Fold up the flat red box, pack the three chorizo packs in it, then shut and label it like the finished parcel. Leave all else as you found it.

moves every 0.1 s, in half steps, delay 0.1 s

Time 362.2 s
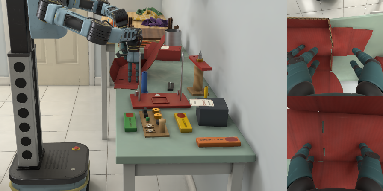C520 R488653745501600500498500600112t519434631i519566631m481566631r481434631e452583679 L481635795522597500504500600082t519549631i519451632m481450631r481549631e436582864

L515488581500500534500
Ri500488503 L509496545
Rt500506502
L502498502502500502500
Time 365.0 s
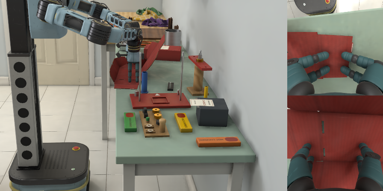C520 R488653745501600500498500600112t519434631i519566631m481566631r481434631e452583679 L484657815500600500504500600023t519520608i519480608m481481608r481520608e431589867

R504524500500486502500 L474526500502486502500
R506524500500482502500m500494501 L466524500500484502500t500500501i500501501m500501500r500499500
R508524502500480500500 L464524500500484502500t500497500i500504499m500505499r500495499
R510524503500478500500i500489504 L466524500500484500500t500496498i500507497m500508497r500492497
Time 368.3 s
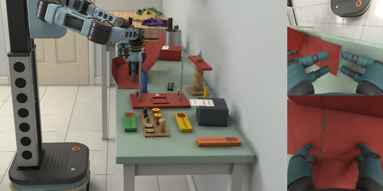C520 R491653746500600501480499598112t518434631i519564631m481566631r481434631e453583681 L472652822508587451487550586024t519520609i519480609m481480609r481520609e405586887

Ri500505499
Rm500501500 L504502496
Ri500505499 L504502494
Ri500506499
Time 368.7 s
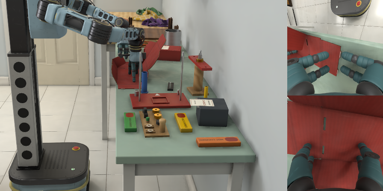C520 R491653747500600500480500598112t518434632i519564632m481566631r481434631e453583682 L472652822508587451487550586024t519520609i519480609m481480609r481520609e405586887

Ri500506498
hold
Rt501499499
Ri500506497
L510506499500504500500
L522512497500508502500
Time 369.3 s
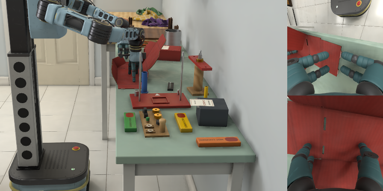C520 R491653747500600500479500598112t519434631i519566632m481566631r481434631e453583681 L472652821508587451488550586024t519520609i519480609m481480609r481520609e405586886

L532520498500512502500
Rr500501501 L536522498500514502500
L530518494500512500500
Rt500499500 L519510487
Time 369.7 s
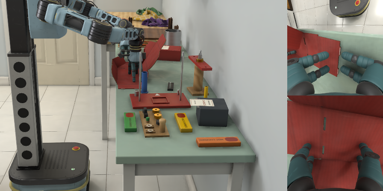C520 R491653747501600500479500598112t519434631i519567631m481566631r481434631e453583681 L477655821503586450493550586024t519520609i519480609m481480609r481520609e411589883

Ri500505498 L509506481
Ri500504498r500501500 L503504478
L503502480496500500500
L501496486488500501500
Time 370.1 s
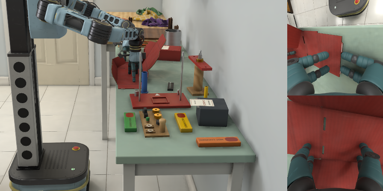C520 R491653747501600500479500598112t519434631i519567631m481566631r481434631e453583681 L479655819503587450495550586023t519519608i519480609m481480609r481519609e412590881

Rm500500499 L501490488480500501500
L501486488478500501500
Rt500501500i500502499 L503484488476500499500t500498500
Ri500501499 L503482488476500499500t500497500
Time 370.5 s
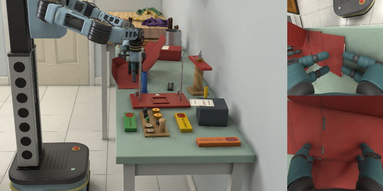C520 R491653747501600500479500598112t519433631i519568630m481566630r481433631e453583681 L478653818503581441495559581027t519523610i519480609m481480609r481522610e410591882

Rr500503501 L503472480486500499500t500496499
Rm500500501 L504460468500500500500t500495499r500497499e508482504
Rt500502501i500500501 L505452452512498501500r500496499
L506454438518498501500t500494499
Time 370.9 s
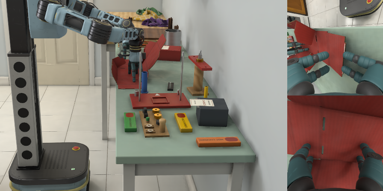C520 R491653747501600500479500598112t518432630i519568630m481566630r481433630e453584681 L479647817503578437496563577026t519522609i519480609m481480609r481522609e411588883

Ri500500501r500504502 L506464428516500501500r500497500
Rt500503501m500501500 L507478424
Ri500499500r500504502 L505484456504500500500t500500503
Rt501503502i500498501r500504502 L504482506502500500500t500502503r500503502
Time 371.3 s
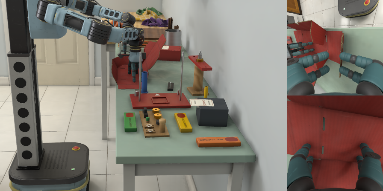C520 R491653746501600500479500598112t518433630i519568630m481566631r481433631e453584681 L479640806502583444496556583019t518515607i519480609m481480609r481516607e417587880

Rr500504502 L501498546506500500500t500503503r500503502
Ri500497502m500500501 L500530562514500501500t500503501r500503501
L498560560518498501500t500503500
Ri500496501 L499572554520498501500r500501500
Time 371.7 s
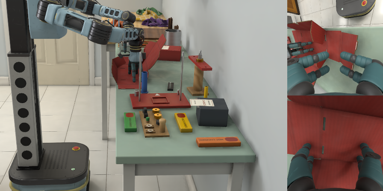C520 R491653746501600500479500598112t519433631i519568630m481566631r481433631e453584681 L479642814502586449496551586022t519519610i519480609m481480609r481519609e414586882

Rt500503501i500496501 L500560538516500501500
Ri500495501r500505501 L501534520
hold
Ri500495502
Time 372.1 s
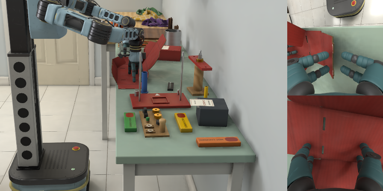C520 R491653746501600500479500598112t519433631i519568630m481566632r481433631e453584681 L479651820502589455495545589024t518520609i519480609m481480609r481520609e413587882

Rt500504501r500505502
Rm500500499 Lt500501500i500499500m500499500r500501500
Ri500494502 L503500482t500510505i500490505m500490505r500510505
Ri500494503 L505498458t500515508i500485509m500485509r500515509
L504494436
